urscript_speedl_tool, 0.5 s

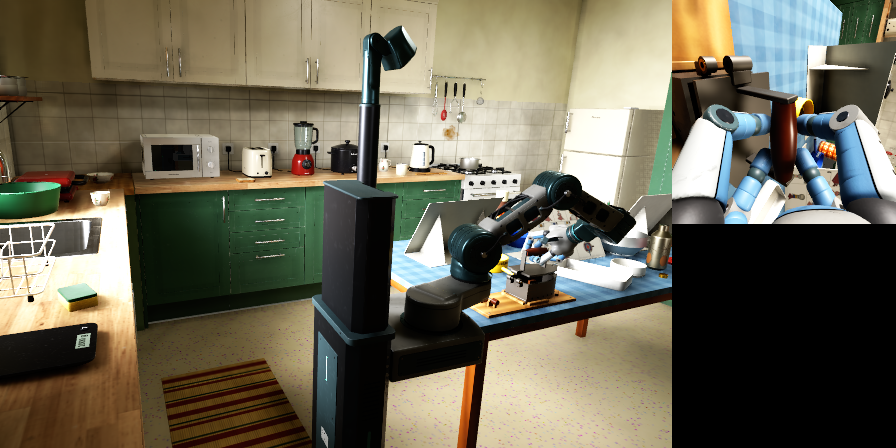R 696 456 1517, -33 58 74, 48 -58 66, 38, tips 0 -29 156, 28 0 156, 0 28 157, -29 0 157. Base. Camera 633, 1 24 97, 100 -3 0

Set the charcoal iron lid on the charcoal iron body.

speedl(in_tool([-0.016, -0.015, 0.017, -0.01, -0.02, -0.01]), a=5)
rq_move(218)
set_thumb([0.000, 0.000, 0.000])
set_index([0.000, 0.000, 0.000])
set_middle([0.000, 0.000, 0.002])
set_ring([0.000, 0.000, 0.000])
set_base([0.000, 0.000, 0.000])
